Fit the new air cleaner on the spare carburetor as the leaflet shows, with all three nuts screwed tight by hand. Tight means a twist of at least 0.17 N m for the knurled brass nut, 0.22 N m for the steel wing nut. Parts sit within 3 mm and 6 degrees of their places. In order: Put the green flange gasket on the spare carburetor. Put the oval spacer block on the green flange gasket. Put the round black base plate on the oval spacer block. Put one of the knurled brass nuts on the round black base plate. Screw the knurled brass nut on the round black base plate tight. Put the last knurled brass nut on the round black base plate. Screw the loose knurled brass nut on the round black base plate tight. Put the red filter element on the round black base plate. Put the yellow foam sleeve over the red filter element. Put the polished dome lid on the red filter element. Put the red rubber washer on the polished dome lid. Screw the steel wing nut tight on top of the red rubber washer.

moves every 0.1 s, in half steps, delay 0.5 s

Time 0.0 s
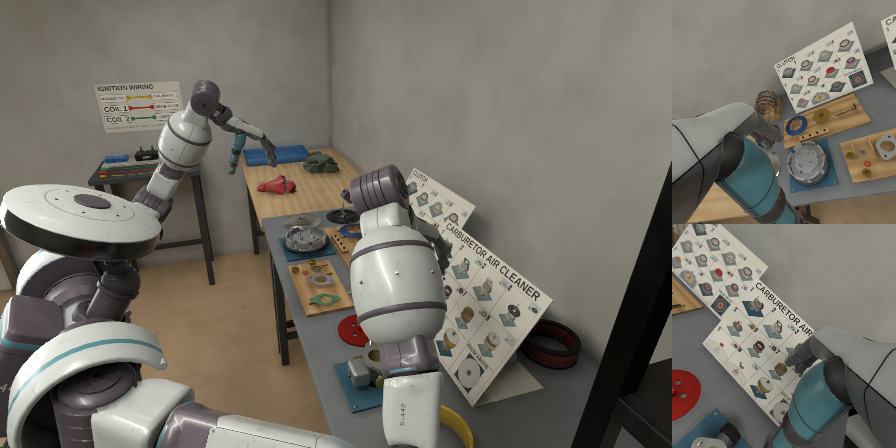C525 R540619437500600501583500556119t521487652i530630654m506630655e523638334 L432601572499600500417499444119t521514652i530370654m506370654e342635572

hold
B501502499
B503506495
B506512490
B509518486
B512523482
B515528478
B516531475
B517533473
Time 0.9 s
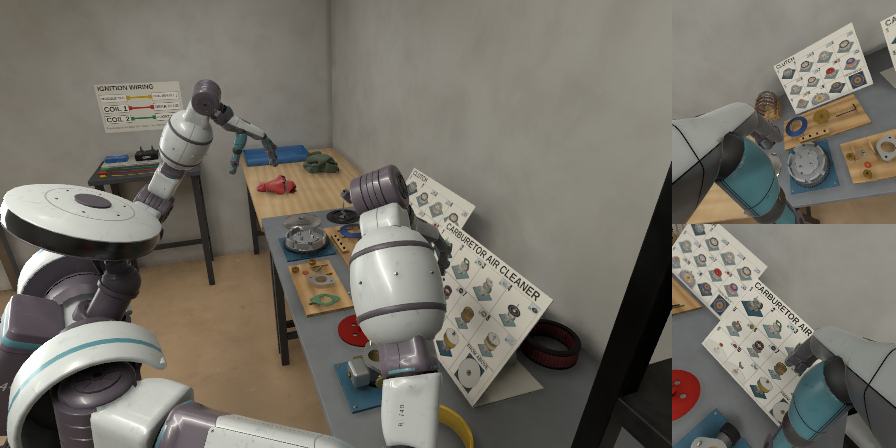C525 R541619436500600501584500555119t521487652i530630654m506630655e521638334 L434600573499600501416500445119t521514652i530370654m506370654e344635575

B518534473
B519535472
B518534473
B517532474
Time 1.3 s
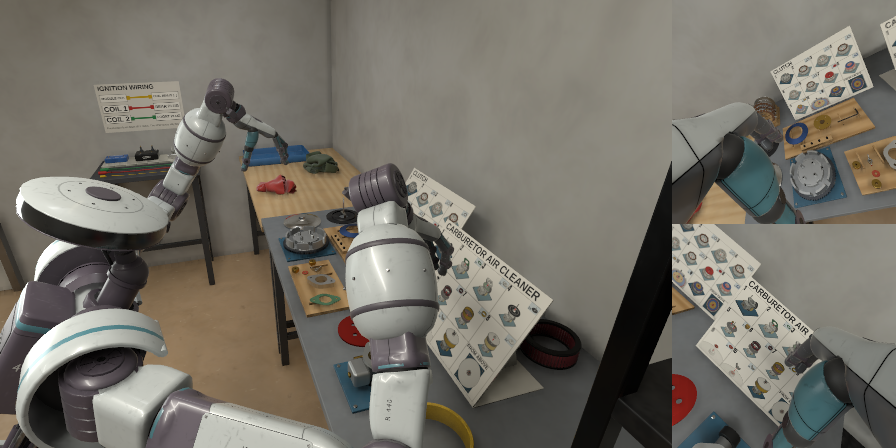C525 R542619438500600501587500549119t521487652i530630654m506630655e516638337 L444601581499600500413500450119t521514652i530370654m506370654e355635588

B516529477
B514526479
B511521483
B508515488
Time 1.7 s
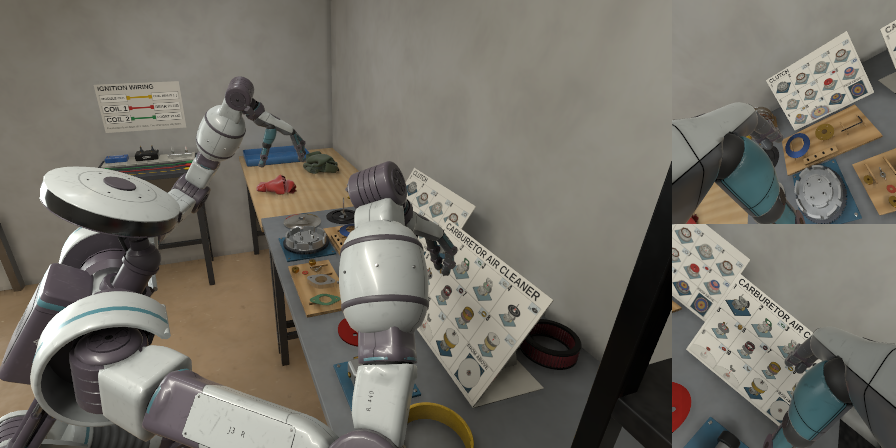C525 R543619439500600501591500542119t521487652i530630654m506630655e509638340 L458601591499600500409499458119t521514652i530370654m506370654e369635605

B505509493
hold
hold
hold
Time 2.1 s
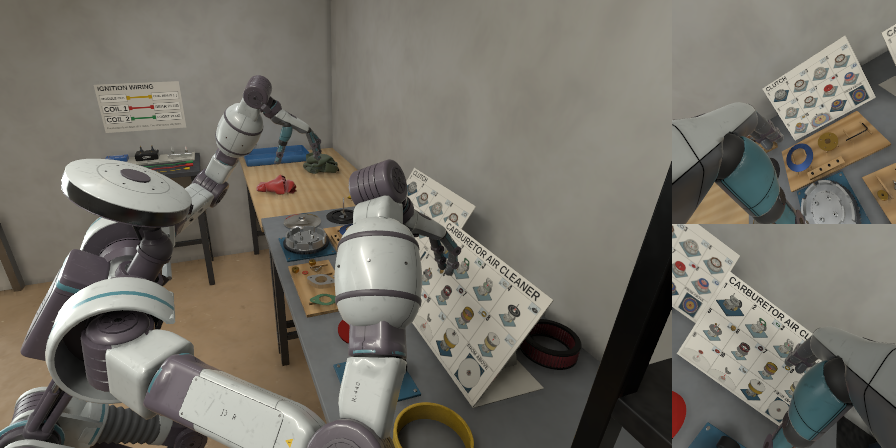C525 R545619440500600501593500536119t521487652i530630654m506630655e504638344 L469601597499600500407499464119t521514652i530370654m506370654e382635616

hold
hold
hold
hold
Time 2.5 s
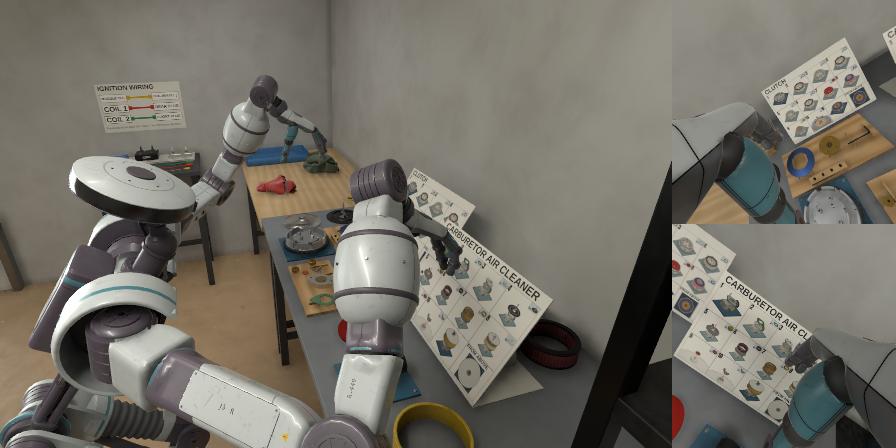C525 R545619440500600501594500535119t521487652i530630654m506630655e503638344 L471601598499600500406499465119t521514652i530370654m506370654e384635619

hold
hold
Ri499500500m500492500
Ri496500500m500468494
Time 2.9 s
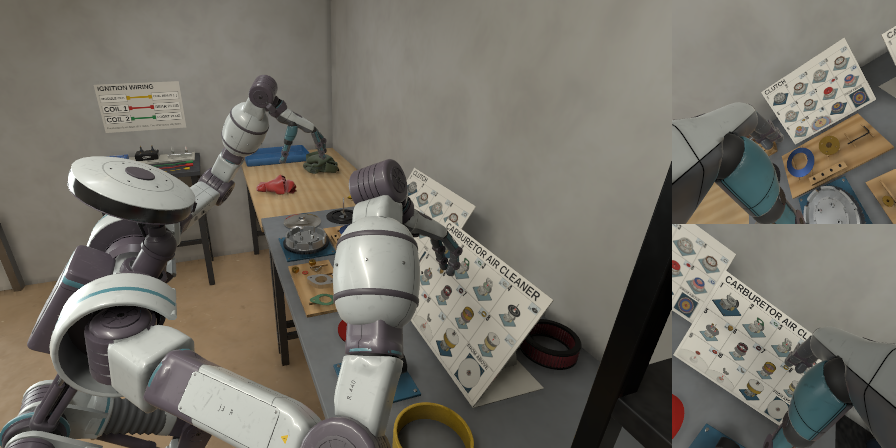C525 R545619440500600501594500535119t521487652i530630654m506630655e503638344 L471601598499600500406499465119t521514652i530370654m506370654e384635619

Ri493500499m501438471
Ri493500499m502436445
Rm502461452
Rm502487473
Rm501497491
Rm501499493
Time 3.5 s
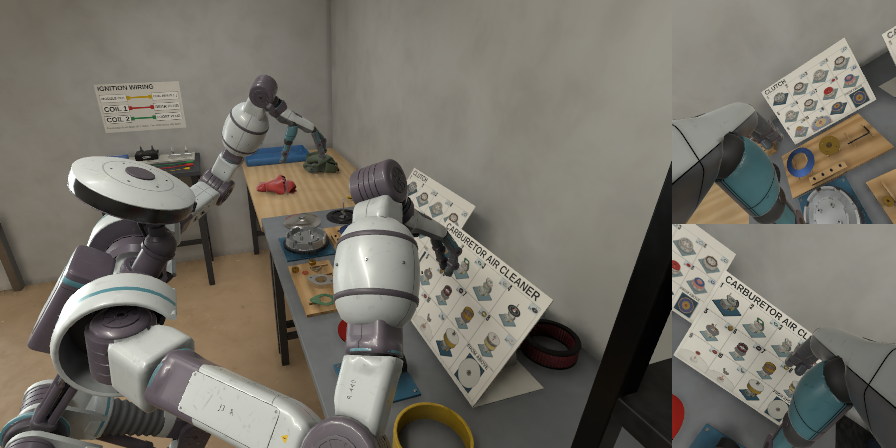C525 R545619440500600501594500535112t521486652i527629654m506608652e503638344 L471601598499600500406499465119t521514652i530370654m506370654e384635619

hold
Rm500500497
hold
R498500504500498500500t500501500i500492502
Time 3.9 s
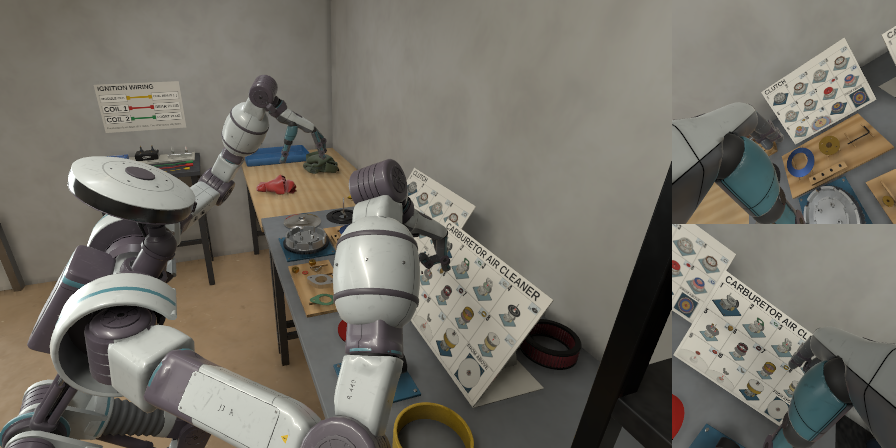C525 R545619440500600501594500535086t521486652i522629653m508555599e503638344 L471601598499600500406499465119t521514652i530370654m506370654e384635619

R480504525500488500500t500505501e499484498
R460506551499476503500t500506501i500492501e499464498
R444508567499468505500t500508501i500493500e500456500
R437508576500466504500t500509500i500494500e508468518
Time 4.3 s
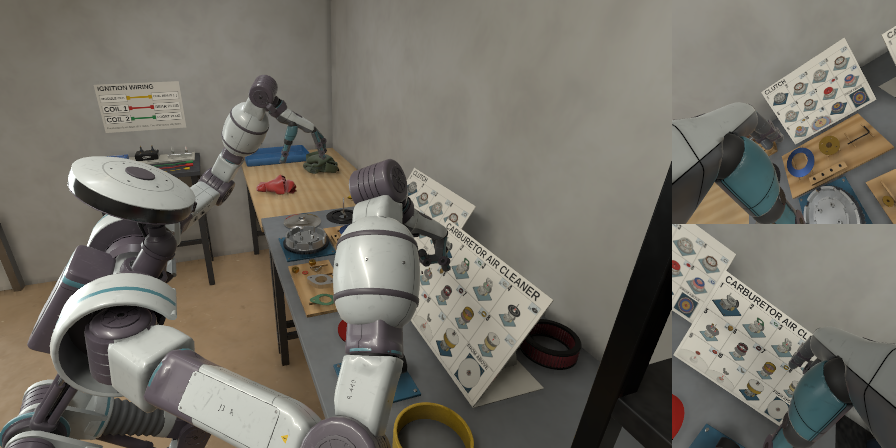C525 R545619440500600501594500535085t521486652i522629653m509555593e503638344 L471601598499600500406499465119t521514652i530370654m506370654e384635619

R435510579500464504500t500510500i500492500e518492536
R436510581501462506500t500510500i500491500e525504550
R437510583501462506500t500510500i500490500
R438510580501464506500t500510500i500490495
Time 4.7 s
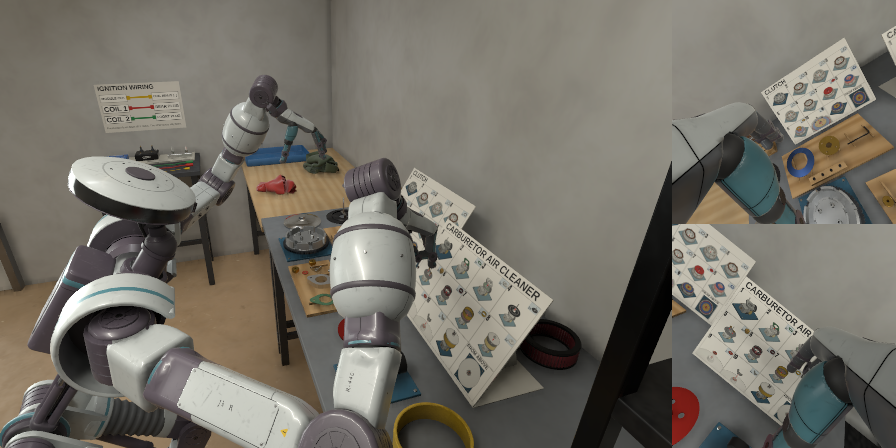C525 R537620449498600499587502549074t522493653i522619654m509555593e504632344 L471601598499600500406499465119t521514652i530370654m506370654e384635619

R436510581501464506500t500510495i501489489
R435510579500462504500t501511487i502490484
R435510579500462504500t502510484i503491486
R438508580501464506500i502491492
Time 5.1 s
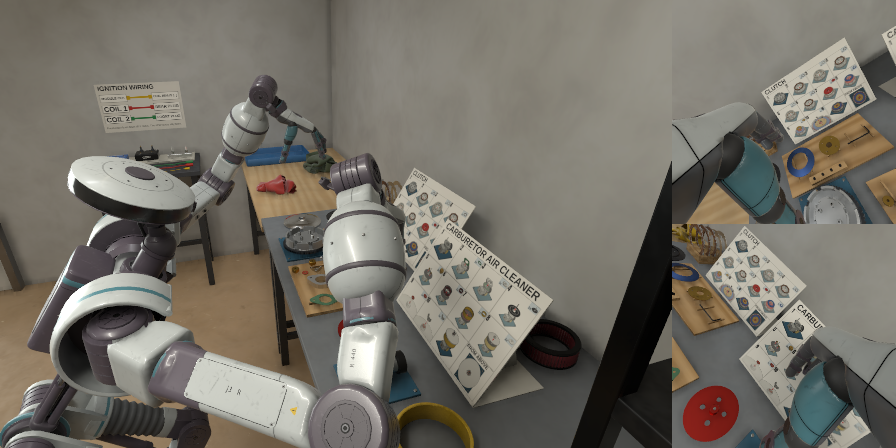C525 R524622467496600498571504570056t522505653i522608654m509555593e508631354 L471601598499600500406499465119t521514652i530370654m506370654e384635619

R438508580500464507500t501506491i501491497
R438512577499464505500t500508495i501491499
R442520571500466504500t500510497
R452532560500472504500t500509499i500495500
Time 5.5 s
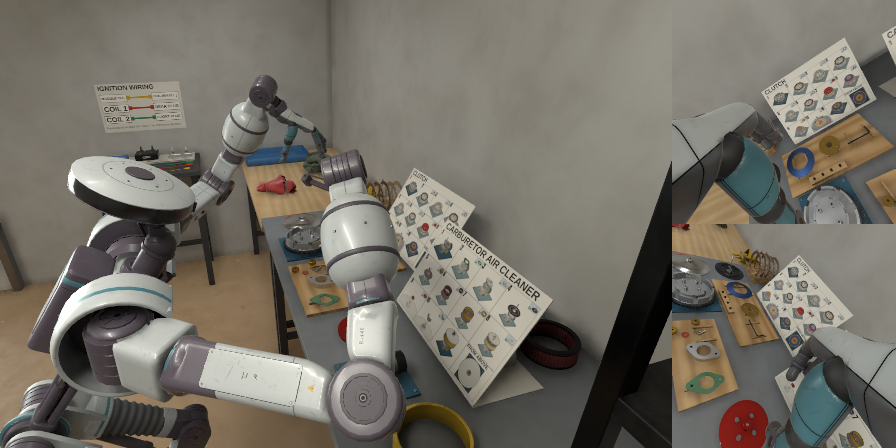C525 R509624484494600496549507587034t523520642i524593638m509555593e514633369 L471601598499600501406499465119t521514652i530370654m506370654e384635619

R469550539502484503500i500496500
R487566517501494502500t500506500
R496572505t501500499i501496498m500500499
R497574502t500497500i500499500m500500499
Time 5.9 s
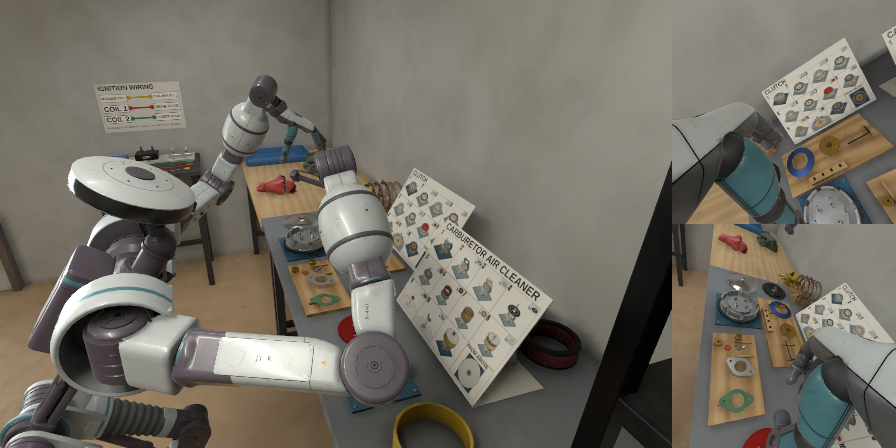C525 R496627500491599493524509597020t524529633i526583635m509555593e517635387 L471601598499600501406499465119t521514652i530370654m506370654e384635619

R497574502t500499500m499500500e493542476
R497576502t500503501i500501501m500500501
R497574502
R497576502t501505498i501495498m500500498
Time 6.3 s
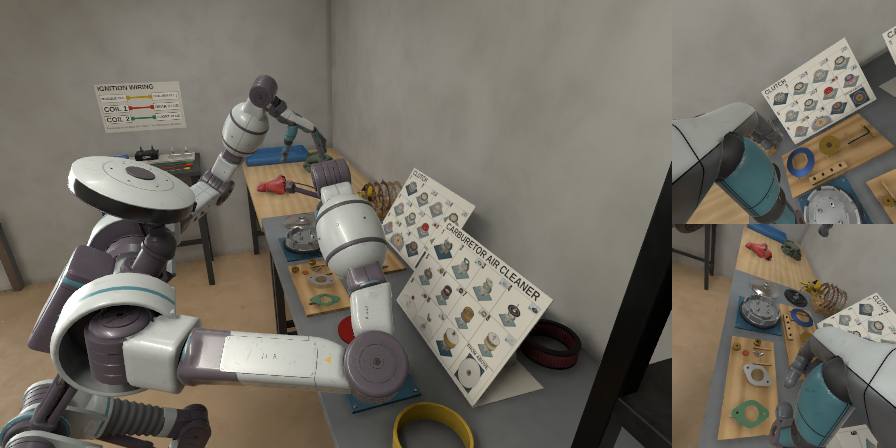C525 R492640506491599492516509598010t524536633i526578635m509554593e517643390 L471601598499600500406499465119t521514652i530370654m506370654e384635619

R498574504t500501500i500501500m500500499
R498574504m500500501
R498570504i499503501m500500501
R497564502
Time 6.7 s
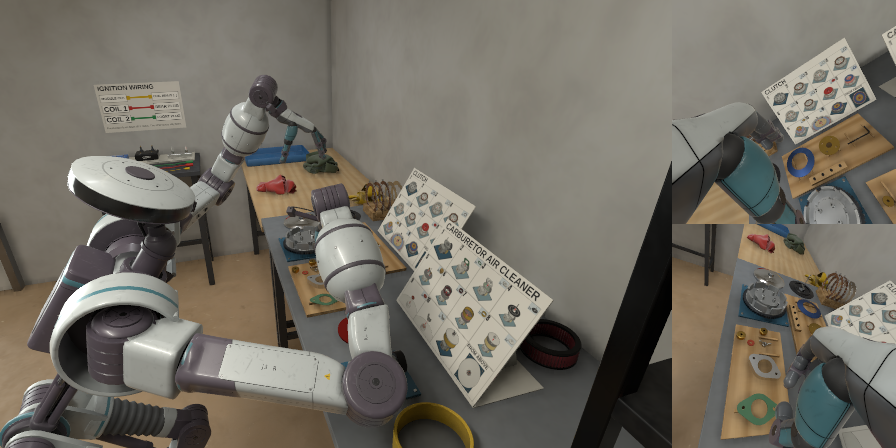C525 R491656506491599492516509598010t524536634i526578635m508554593e515653386 L471601598499600500406500465119t521514652i530370654m506370654e384635619

R498540501
R500514500
hold
hold
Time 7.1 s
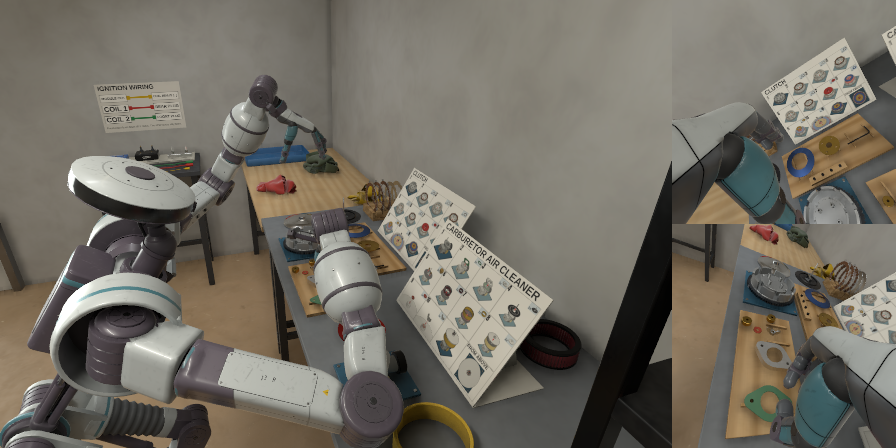C525 R491672507490599492516509598009t524538633i526579635m508554593e513662383 L471601598499600500406499465119t521514652i530370654m506370654e384635619

R500502500
L500494500
Re497496495 L500488500e502492499
Re494490494 L499482498e499484498
Re491488492 L497478499e497478499
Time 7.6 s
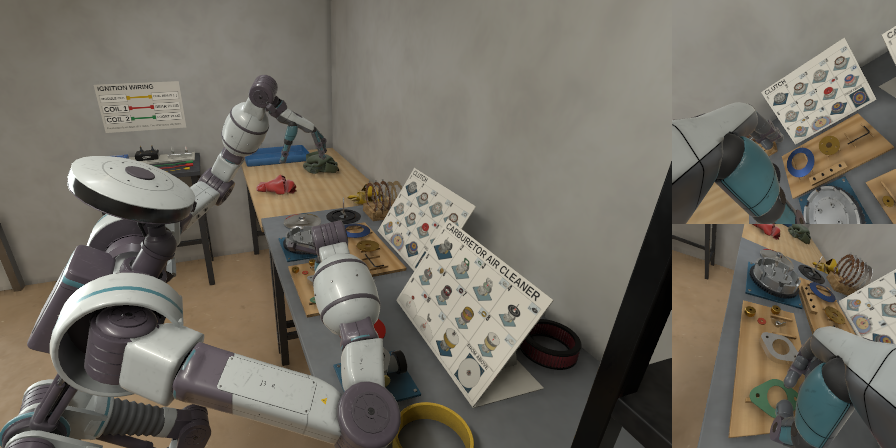C525 R490677507491599492517509598009t524537634i526579635m508554593e512665382 L471601598499600500406500465119t521514652i530370654m506370654e384635619

Re491488492 L497474499e499476498
R500502500e490484490 L500470500e499470498
R500504500e489482488 L500466500e498466497
Re487480489 L500462500e498464497
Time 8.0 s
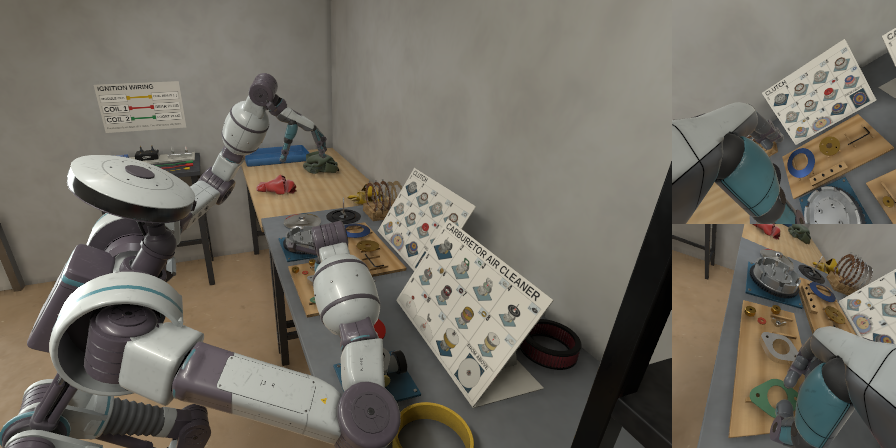C525 R490678507491599493517509598009t524537634i526579635m508554593e512664382 L471598598499600500406500465119t521514652i530370654m506370654e384633618

Re486480487 L500460500e498462497
Re486478487 L500458500e498460497
Re486478487 L500458500e498458497
Re487478489 L500458500e498458497
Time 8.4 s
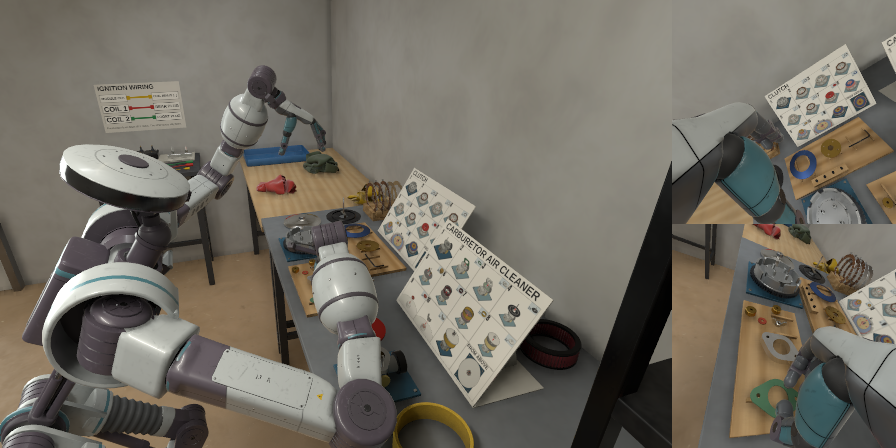C525 R490678507491599492517509598009t524537634i526579635m508554593e509661380 L471591597499600500406499465119t521514652i530370654m506370654e384626618

Re487476489 L500458500e498458497
Re487476489 L502458499e498460497
Re488476491 L502460499e498462497
Re490478490 L500464500e499466498
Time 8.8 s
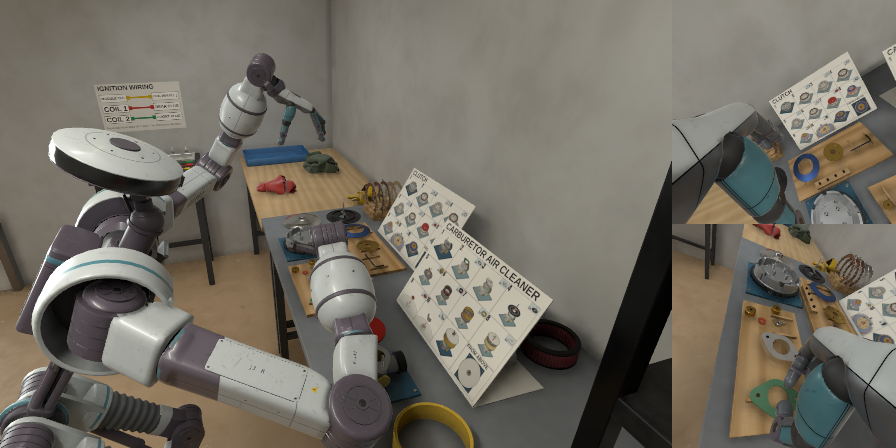C525 R490678507491599492517509598009t524537634i526579635m508554593e506656378 L471582597499600500406499465119t521514652i530370654m506370654e384617617

R499500498e491480492 L501468502e499470498
Re492482493 L501474502e499474498
R498498501e493484495 L500478500e499478498
Re493486495 L500482500e499484498
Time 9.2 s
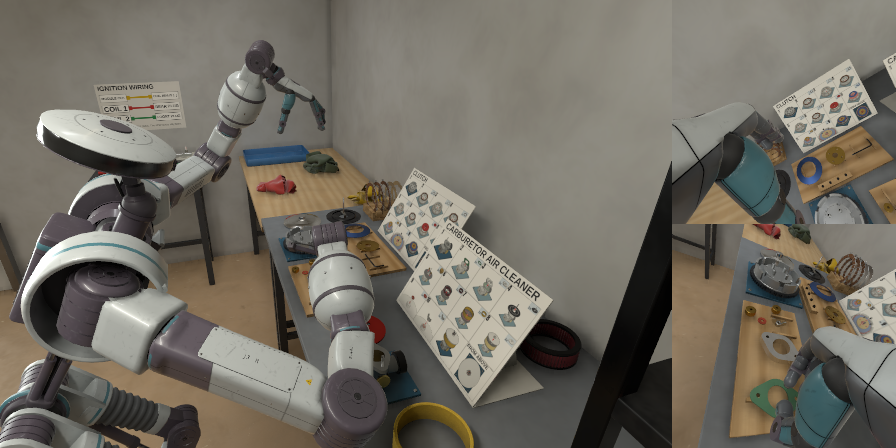C525 R490678507491599492517509598009t524537634i526579635m508554593e504650376 L471573597499600500406499465119t521514652i530370654m506370654e384608616

R500498500 L501488502e497488499
L503494501e502494499
hold
L500498500
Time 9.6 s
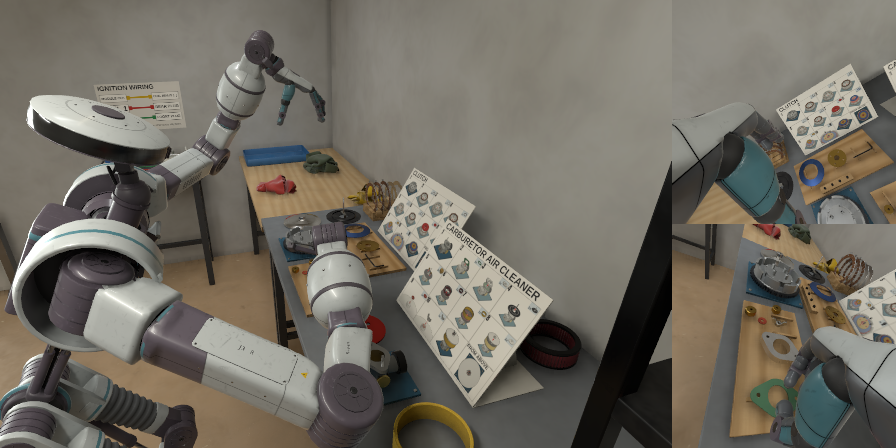C525 R490678507491599492517509598009t524537634i526579635m508554593e502646375 L471567597499600500406499465119t521514652i530370654m506370654e384602616

hold
hold
R501516495
R504534491 L500500500
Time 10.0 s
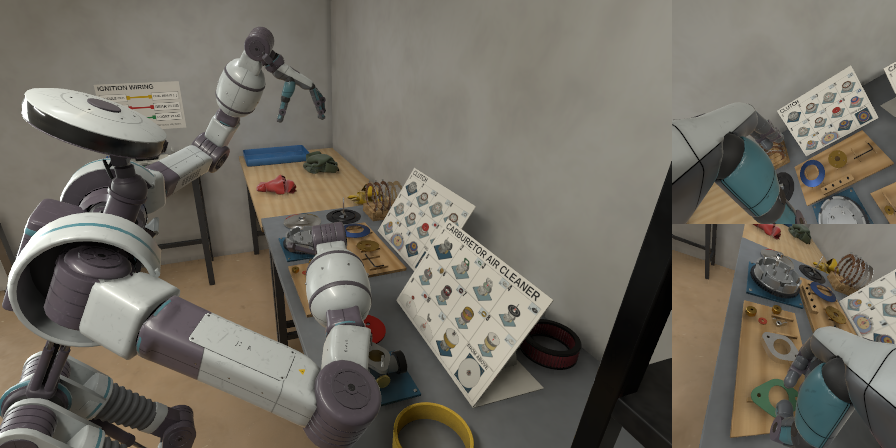C525 R490678507491599492517509598009t524537634i526579635m508554593e501645374 L471566598499600500406499465119t521514652i530370654m506370654e384600615

R505542488
R506540490502502499500
R503532494
R499520498
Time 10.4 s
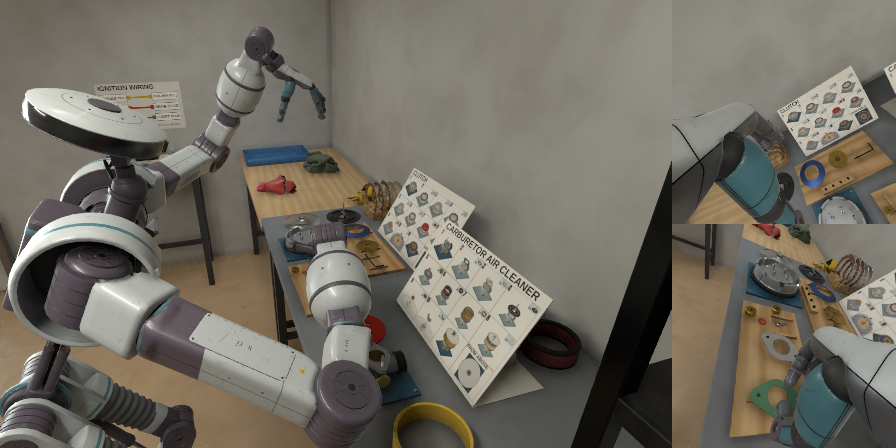C525 R490679507491599492517509598009t524537634i526579635m508554593e501646374 L471566598499600500406500465119t521514652i530370654m506370654e384600615

R498510501
hold
R500500500
hold
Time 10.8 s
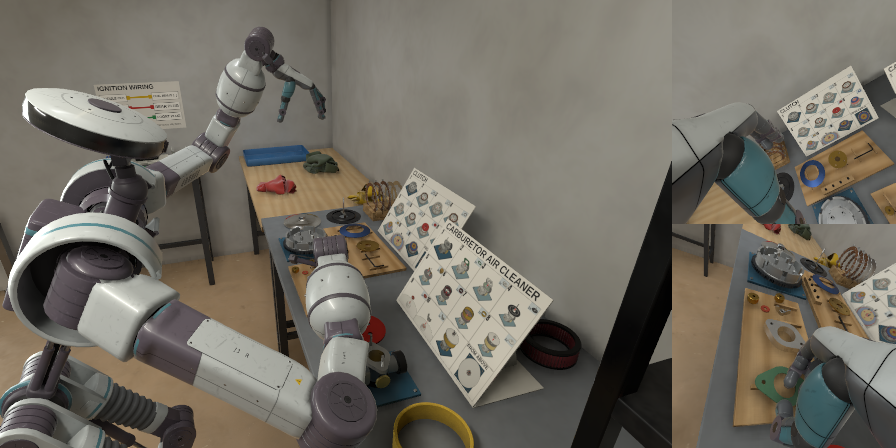C525 R491687505491599493518508598009t524537634i526579635m508554593e498649370 L471566598499600500406499465119t521514652i530370654m506370654e384601615

hold
R500500500
R500502500
hold
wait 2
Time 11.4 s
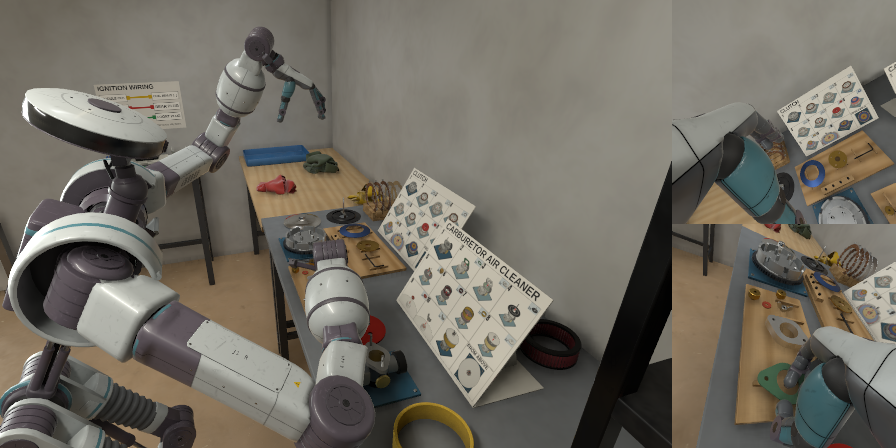C525 R491689505491599493518508598009t524537634i526579635m508554593e498650370 L471566598499600500406499465119t521514652i530370654m506370654e384601615

R500500500
R500502500
hold
hold
hold
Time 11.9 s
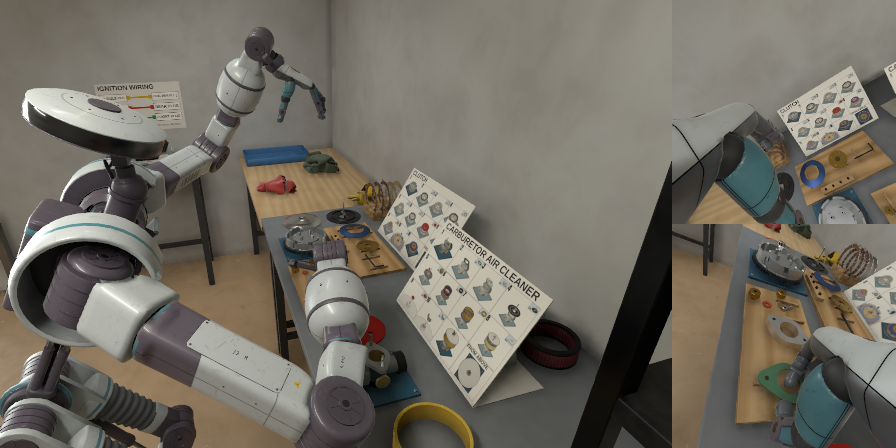C525 R491689505491599493518508598009t524537634i526579635m508554593e498650370 L471566598499600500406499465119t521514652i530370654m506370654e384601615

hold
R500502500
hold
hold
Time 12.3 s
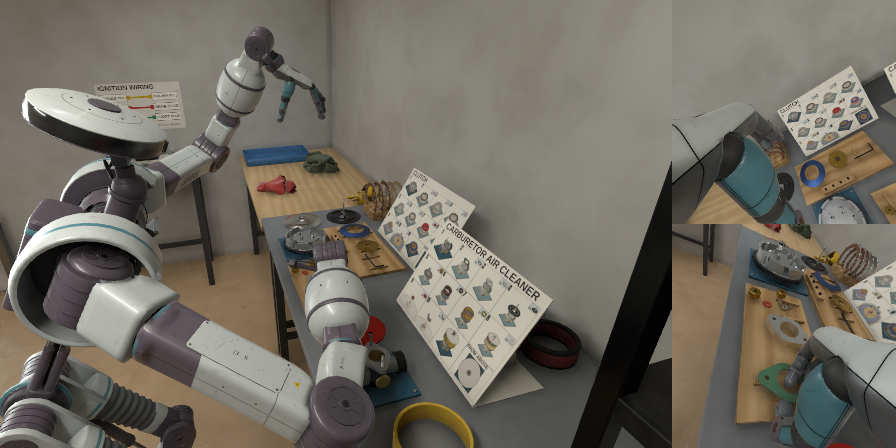C525 R491689505491599493518508598009t524537634i526579635m508554593e498650370 L471566598499600500406500465119t521514652i530370654m506370654e384601615

hold
R500500500t500503500i500499500
Rt500506500i501495500
hold
Ri501495500
Rt500502500i500495500
Rt500502499i500495500
Rt499503499i500495500
Rt500500499i500499499
Rt500503499i500498499m500500497
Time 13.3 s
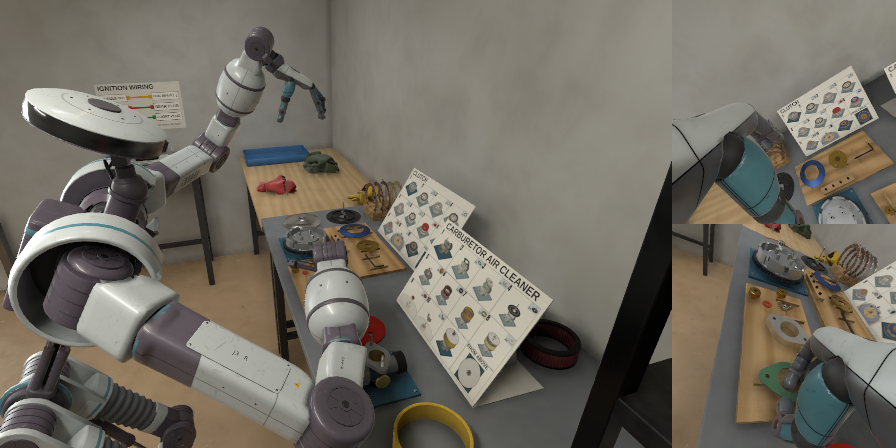C525 R491690505491599493518508598001t524543634i527574635m508554593e498650370 L471566598499600500406499465119t521514652i530370654m506370654e384601615

Rm500499496
Ri501497499
Rt501503499m500500496
Rm500500496
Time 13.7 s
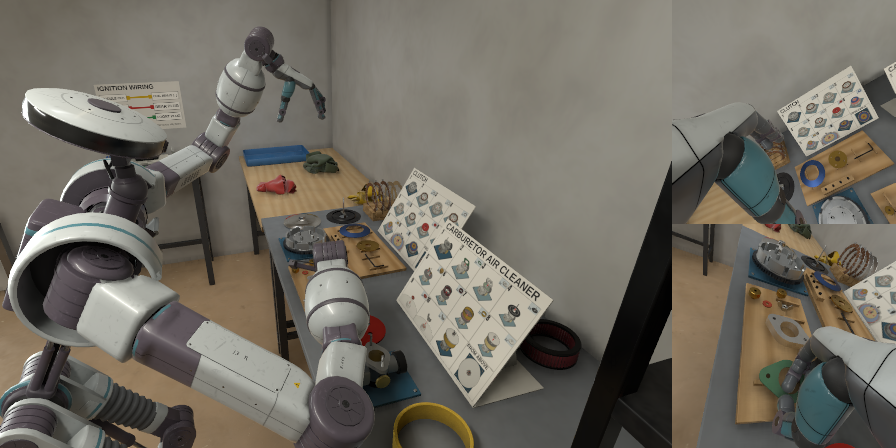C525 R491689505491599493518508598000t524544633i527570636m508554593e498650370 L471566598499600500406500465119t521514652i530370654m506370654e384600615

Rt501504498i500497499m500500496
Rm500500496
R500498500
R500490500m500501497
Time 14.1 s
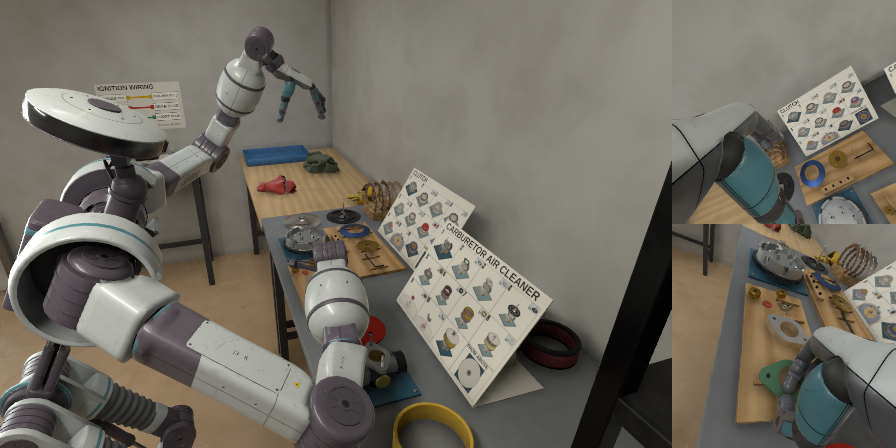C525 R491689505491599493518508598000t524545633i528569635m508554589e498650370 L471566598499600500406500465119t521514652i530370654m506370654e384600615

R500482500
R500474500
R500468500
R500460500
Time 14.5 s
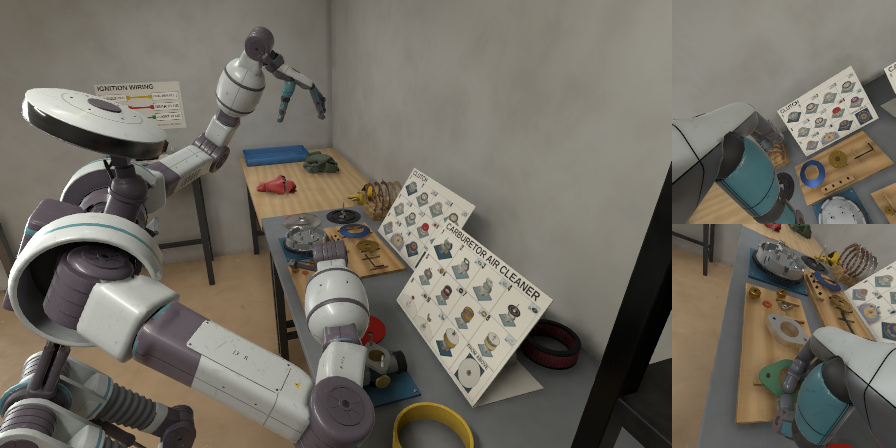C525 R491689505491599493518508598000t524545633i527569635m509554584e498650370 L471566598499600500406500465119t521514652i530370654m506370654e384600615

R500458500
R500472500
hold
hold
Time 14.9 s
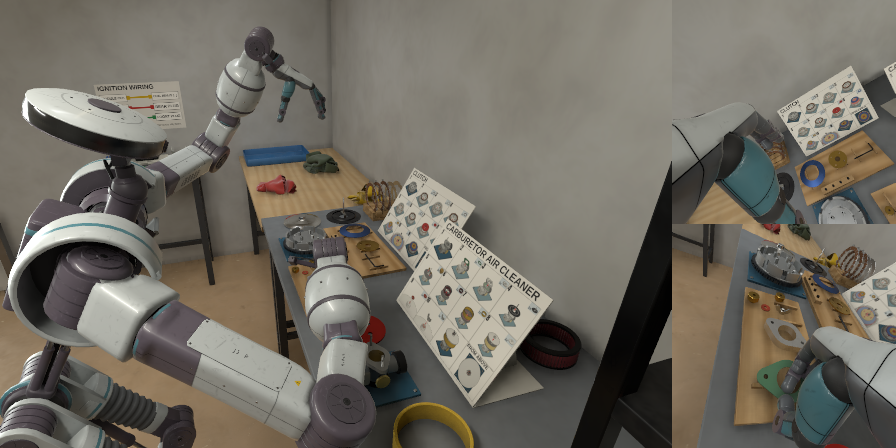C525 R491685505491599493518508598000t524545633i527569635m509555582e499648371 L471566598499600500406499465119t521514652i530370654m506370654e384600615

hold
R505470493
R507438484
R509418476
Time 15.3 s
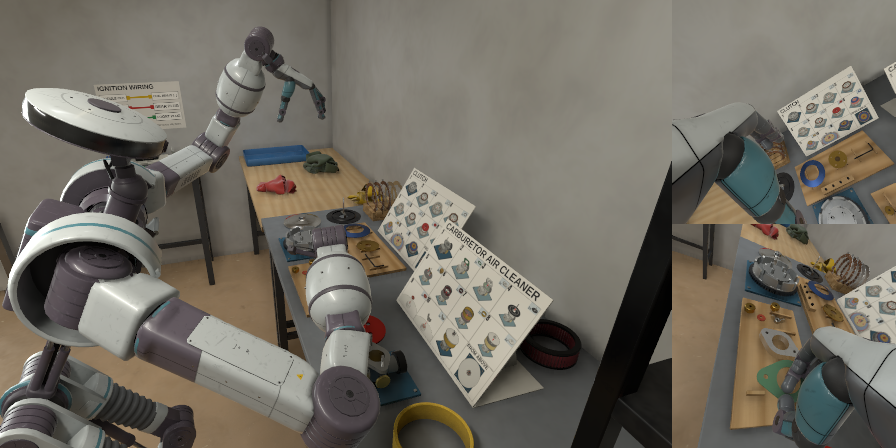C525 R491678505491599493518508598000t524545633i527569635m509555581e500645371 L471566598499600500406500465119t521514652i530370654m506370654e384601615

R510418469498502501500
R512432465499508503500
R514454460499516503500
R518476455498526504500
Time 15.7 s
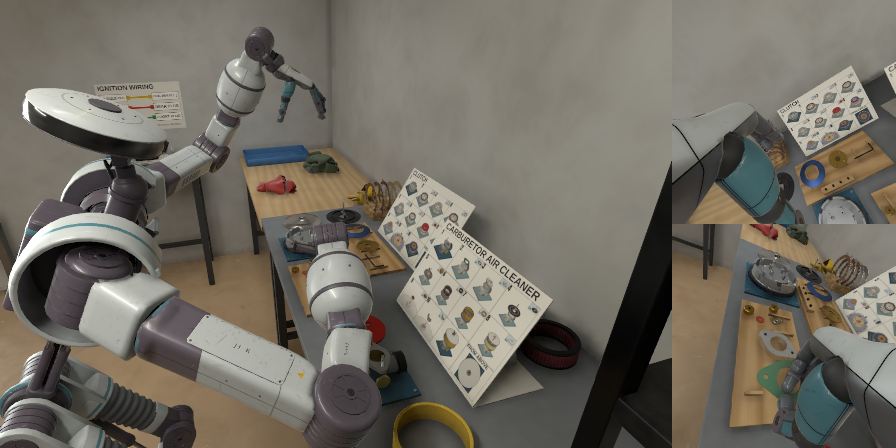C525 R492672503491599494518508598000t524545633i527569635m509555581e502642370 L471566598499600500406499465119t521514652i530370654m506370654e384600615

R519486452497534502500
R519494450497536502500
R519498445499536503500
R521500444499536503500
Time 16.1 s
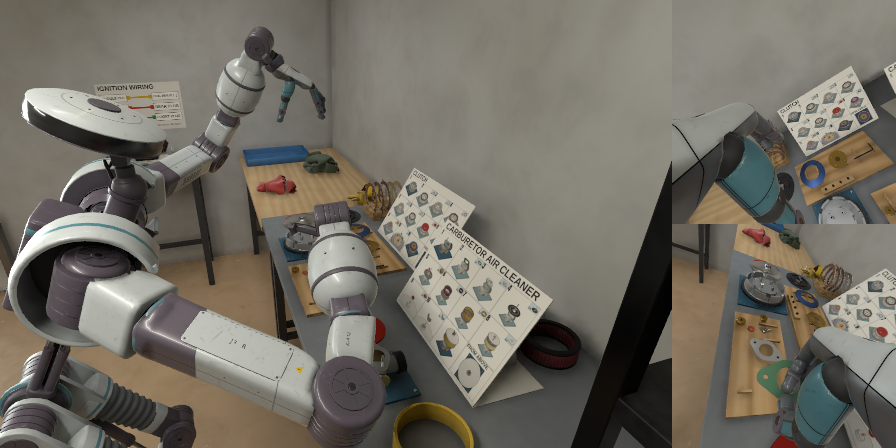C525 R494657496490599494524508597000t524545633i527569635m509555581e502634364 L471566598499600500406500465119t521514652i530370654m506370654e384601615

R519502445497536502500
R519502445497538502500
R519500445497538502500
R521500444497536502500
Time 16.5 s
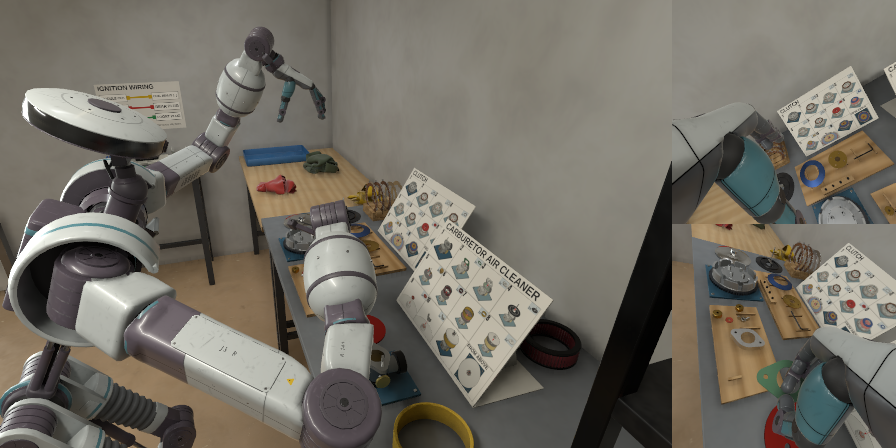C525 R498655485486599496548510587000t524545633i527569635m509555581e499632354 L471566598499600500406500465119t521514652i530370654m506370654e384601615

R521500444498536501500
R520500442497536502500
R518500443497536502500
R519500445497536502500
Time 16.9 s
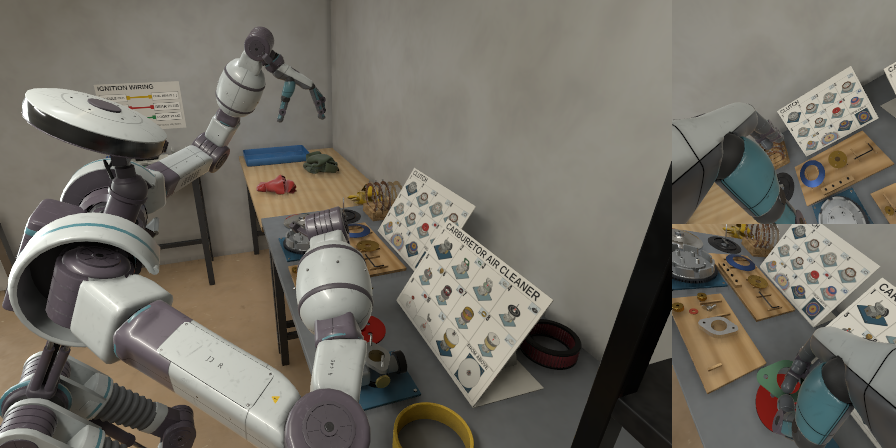C525 R503656473483599499570513570000t524545633i527569635m509555581e495630343 L471566598499600500406500465119t521514652i530370654m506370654e384601615

R519500445498536504500
R521500444498536504500
R521500444497536502500
R519500445497536502500e481484472
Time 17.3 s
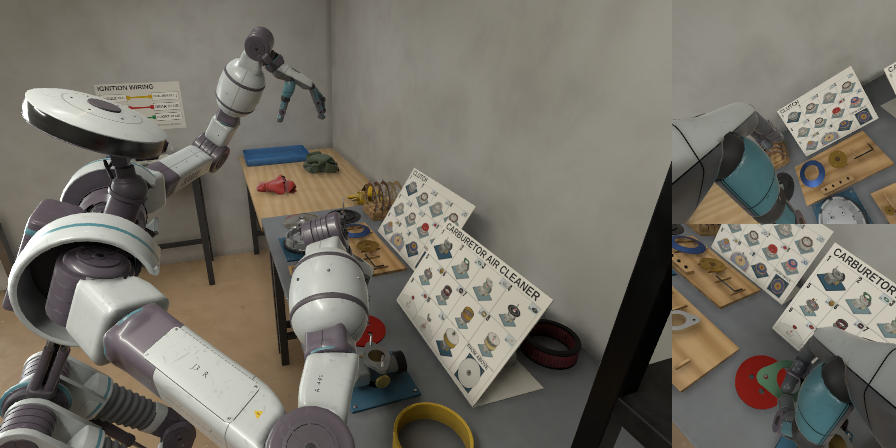C525 R507656460482598502586515548000t524545633i527569635m509555581e490628334 L471566598499600500406500465119t521514652i530370654m506370654e384601615

R519502445497536502500e481482472
R517504446497536502500
R517508449497532502500
R515520459498520501500
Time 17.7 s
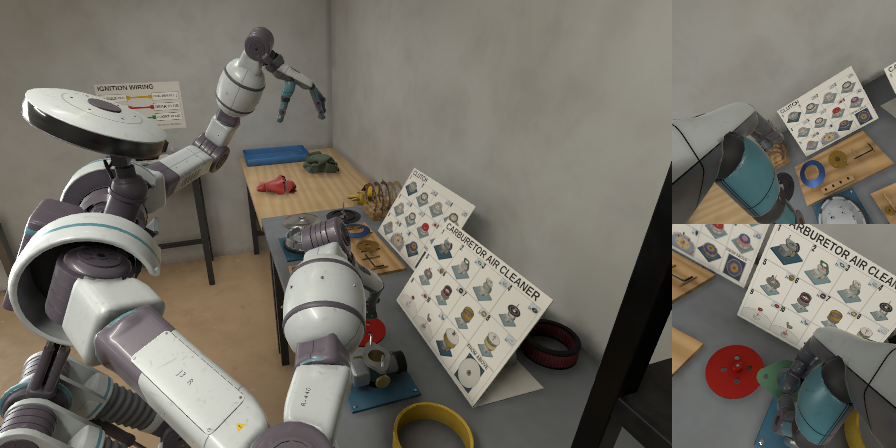C525 R511656448480598506596518523000t524545633i527569635m509555581e485626327 L471566598499600500406500465119t521514652i530370654m506370654e384601615

R511532468
R504526484
R501508495499500498500
hold
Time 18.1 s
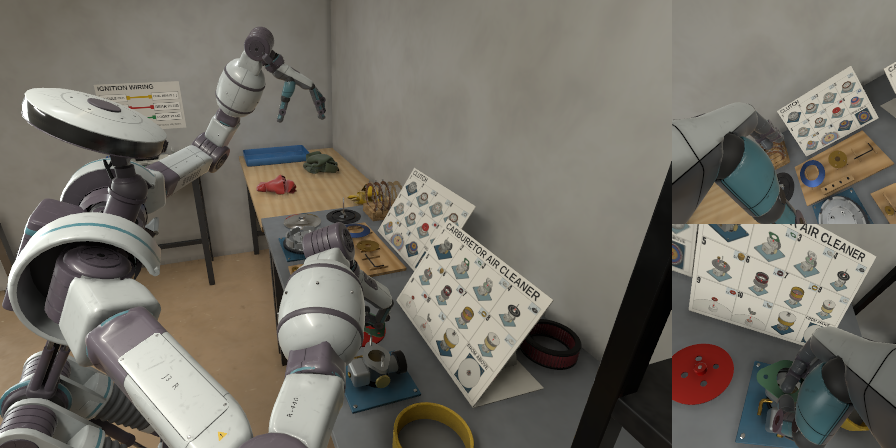C525 R515657437481598510598520497000t524545633i527569635m509555581e480623320 L471566598499600500406500465119t521514652i530370654m506370654e384600615

hold
R501510502499500498500
R502520503
R499522503497500499500
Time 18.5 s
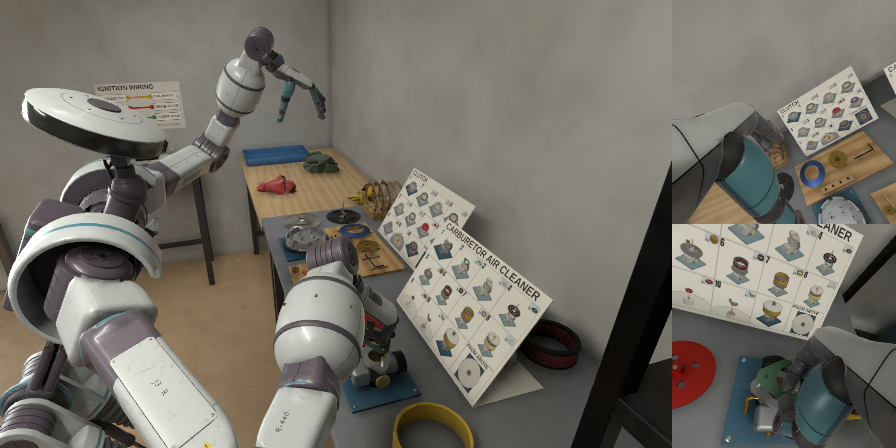C525 R517661432481598510598520493000t524545633i527569635m509555581e477623317 L471566597499600500406500465119t521514652i530370654m506370654e384600615

R500518500
R500514500
R500512500
R500518500
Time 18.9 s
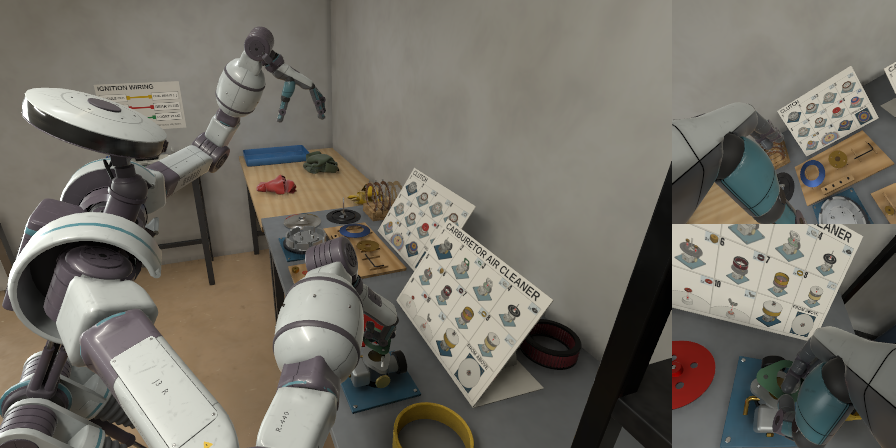C525 R517663433482598510598519493000t524545633i527569635m509555581e477624317 L471566598499600500406500465119t521514652i530370654m506370654e384600615

R500530500
R498542501
R498552501
R498552501
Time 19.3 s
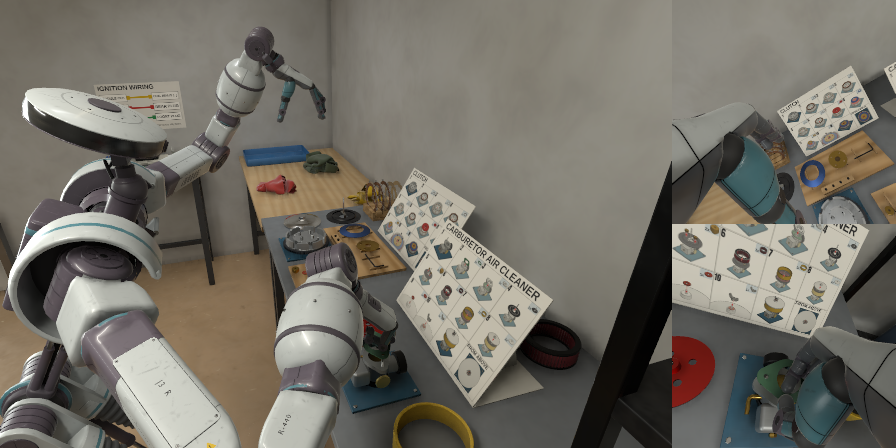C525 R517666433482598509598518493000t524545633i527569635m509555581e477625318 L471566598499600500406500465119t521514652i530370654m506370654e384600615

R498552501499500510500
hold
R509506499498500501500 L512504500
hold
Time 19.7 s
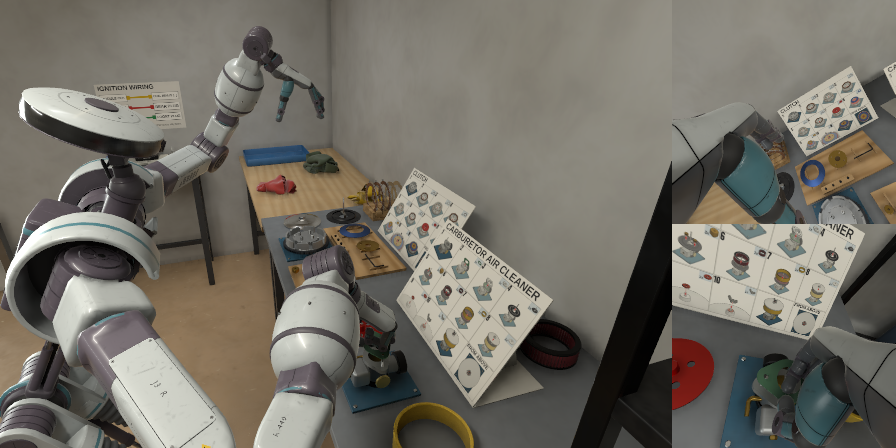C525 R517667433486599510599515493000t524543632i528567633m509555581e476625317 L470565597500600500406500465119t521514652i530370654m506370654e384600615

R508508502500500504500
hold
hold
R500508500
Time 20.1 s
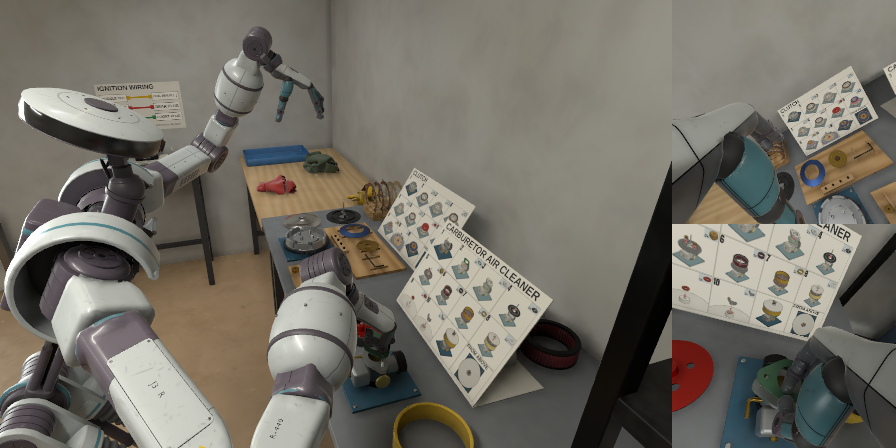C525 R517666433489599510599512493000t524543633i528567634m509555581e476625317 L470566598500600500406500465119t521514652i530370654m506370654e384601616

R500506500
R500504500
hold
R500502500 L502504499500502500500
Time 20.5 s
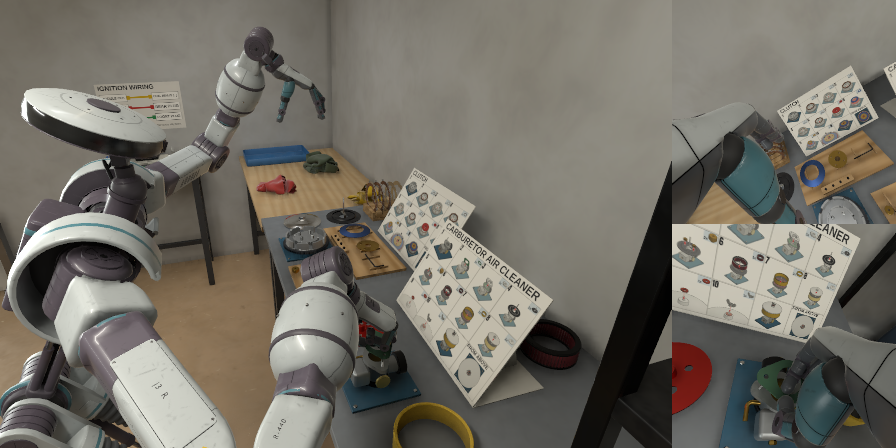C525 R518666433488599510599513493000t524544633i528567634m509555581e476625317 L471566598499600500406500465119t521514652i530370654m506370654e384601615

R500496500 L511526498500514496500e461508509
R500492500498500504500 L522548499498526489500e427508514
R498492501497500506500 L523560500497532488500e422512513
R497496502496498509500 L523564500496534486500e433528509
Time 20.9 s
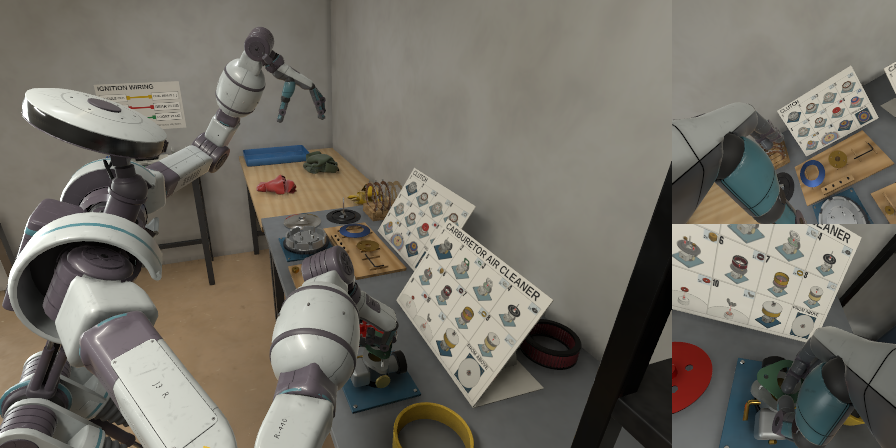C525 R518666433487599510599514493000t524544633i528568634m509555581e476625317 L471566598499600500406500465119t521514652i530370654m506370654e384601615

R498498501494498510500 L527566498495534487500e447538505
R499500498494498510500 L530566496495534487500e466548501
L529566497496534486500e469546499
R500500500499500503500 L527566498496534486500e471544498
